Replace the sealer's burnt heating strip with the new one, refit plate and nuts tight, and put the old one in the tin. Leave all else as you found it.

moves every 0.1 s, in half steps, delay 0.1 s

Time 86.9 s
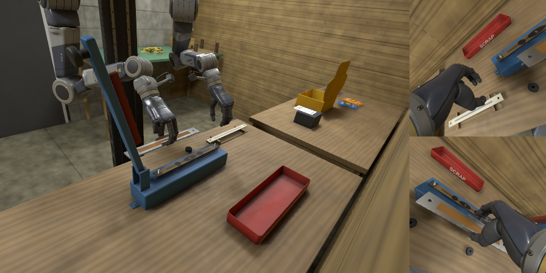C530 R471597410503600497571496430032t515522624i524569625m506569625r490543556l478542551e383577449 L520599459500600500429500570036t515479624i523427625m506427625r490460566l479461559e470561549

R400500432 L460496414e524544433
R401498434 L454494405499500499500
R403498435500500503500 L453494401
R404500437501500504500 L452494400497500497500
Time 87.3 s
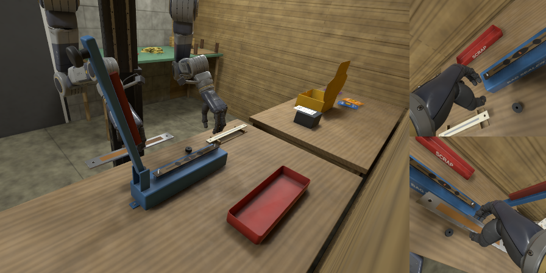C530 R446597394502600499571498430032t515522624i524569625m506569625r490543556l478542551e376575463 L510599437501600499429501570036t515479624i523427625m506427625r490460566l479461559e475573529

R408498441 L452494400
R422498450 L453494404499500499500
R436498459 L457494411499500499500
R453498471501500501500 L464498427
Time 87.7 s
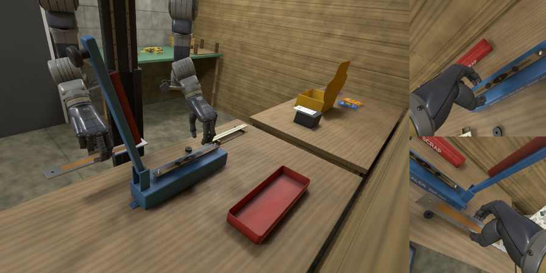C530 R430597383501600499571499430032t515522624i524569625m506569625r490543556l478542551e379575464 L501598417503600498429503570036t515479624i523427625m506427625r490460566l479461559e476577512

R468498481 L470502443499500499500
R483498491 L483508464
L490514484
L497512497
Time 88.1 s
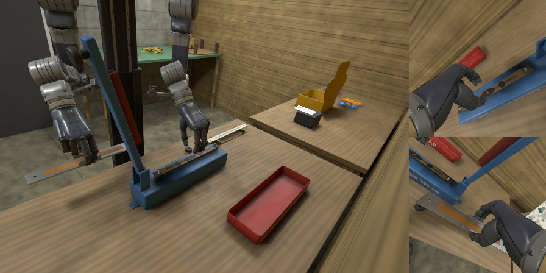C530 R424597379500600500571500430032t515522624i524569625m506569625r490543556l478542551e381576462 L496600405503600498429504570036t515479624i523427625m506427625r490460566l479461559e474577499

hold
hold
hold
hold
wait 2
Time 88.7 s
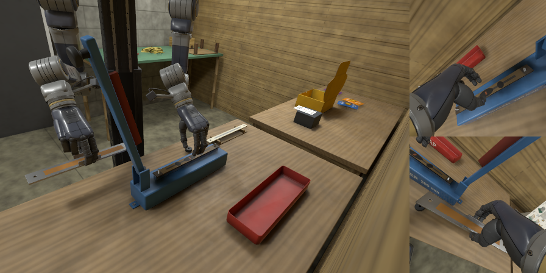C530 R424597379500600500571500430032t515522624i524569625m506569625r490543556l478542551e381576462 L496600405503600498429504570036t515479624i523427625m506427625r490460566l479461559e474577499

L501498501
hold
L500498503
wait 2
L501512504497500500500
L503524506
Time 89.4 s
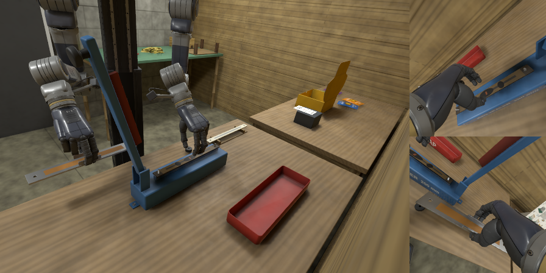C530 R424597379500600500571500430032t515522624i524569625m506569625r490543556l478542551e381576462 L496601405503600497429505570036t515479624i523427625m506427625r490460566l479461559e474577500

L501532504
L500534503
L500532503
L500526503
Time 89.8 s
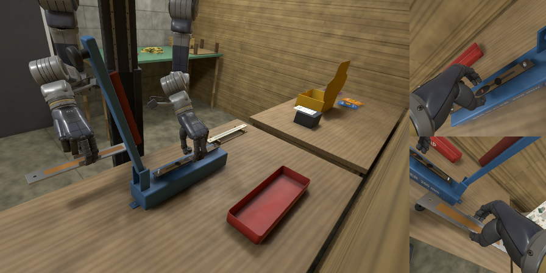C530 R424597379500600500571500430032t515522624i524569625m506569625r490543556l478542551e381576462 L496609406503600497429505570036t515479624i523427625m506427625r490460566l479461559e475577503

L499520501
L500514500
hold
L500502503
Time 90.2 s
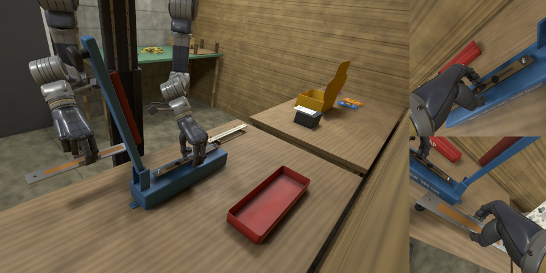C530 R424597379500600500571500430032t515522624i524569625m506569625r490543556l478542551e381576462 L496611405503600496429505570037t515479624i523427625m506427625r490460566l479461559e475577504

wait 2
L501494501t500495500i500505500m500505500
L501486501
L501488501i500505500m500505500
Lt500497500i500505500m500505500
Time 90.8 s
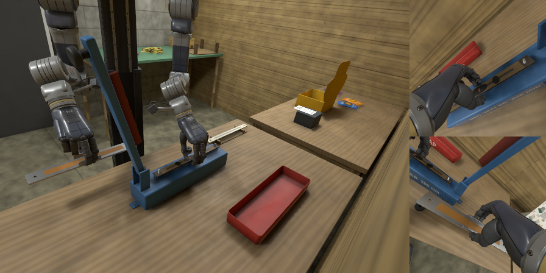C530 R425597379500600500571500430032t515522624i524569625m506569625r490543556l478542551e381576462 L496610405503600497429505570029t515476624i523431625m506431626r490460566l479461559e475577503

Lt500501500i500505500m500505500
Lt500502500i500505500m500506500
Li500505500m500506500
Li500505500m500506500
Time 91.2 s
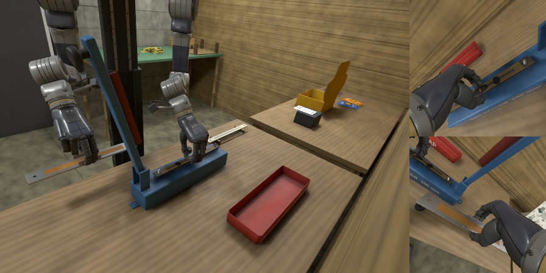C530 R424597379500600500571500430032t515522624i524569625m506569625r490543556l478542551e381576462 L497610405503600497429505570023t515476624i523438625m506438626r490460566l479461559e475577503

Li500505500m500501499
Lt500498500i500501500m500502499
Lt501492499i500502499m500504498r500500499
Lt501486497i499505497m500507497r500500497l500500498
Rt505537487i497480494 Lt501483496i499508497m499509496
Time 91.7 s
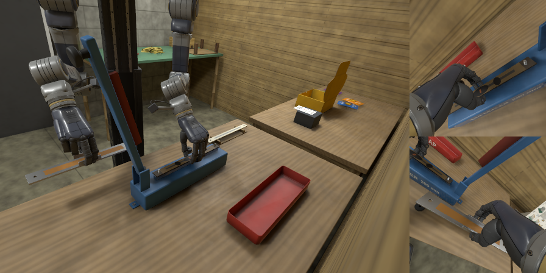C530 R424597379500600500571500430032t515522624i524569625m506569625r490543556l478542551e381576462 L497610405503600497429505570020t515476624i524441626m506441625r490460566l479461559e475577503

L499498501r500500497l501500497
Lr500500497
Lr500500497l501499497
L500496503r500500497
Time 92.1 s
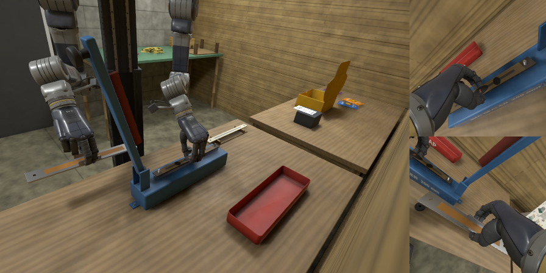C530 R424597379500600500571500430032t516522625i524569625m506569625r490543556l478542551e381576462 L497610405503600497429505570019t515475624i524441625m506441625r490460562l479461556e475577503

L500494503
L499492501r500499497l500500498
L496490498
L497490500
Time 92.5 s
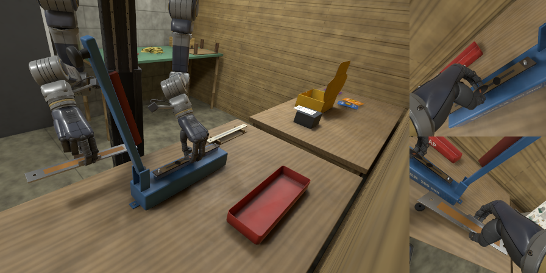C530 R424597379500600500571500430032t516522625i524569625m506569625r490543556l478542551e381576462 L497609405503600497429505570019t515475624i524441625m506441625r490460559l479460554e475577503

L500488503t502484496r499499498l500499499
Rt503537486m500483493 L501488504
L503490506
L503490506i498508497r500499499l500499499
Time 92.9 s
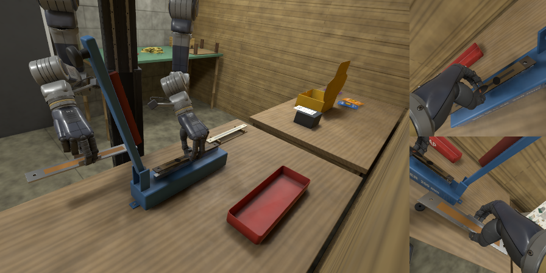C530 R424597379500600500571500430032t516522625i524569625m506569625r490543556l478542551e381576462 L497607405503600496429505570019t515475624i524441625m506441625r490459557l479459552e475577503

L500492503
L497494500
L496494498
L497494500
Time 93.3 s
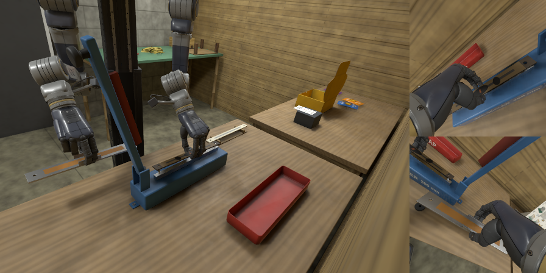C530 R424597379500600500571500430032t516522625i524569625m507569625r490543556l478542551e381576462 L496605405503600497429505570019t515475624i523441625m506441625r490458556l478458551e475577502

L500494503
L503494506
L506494506
L503494503
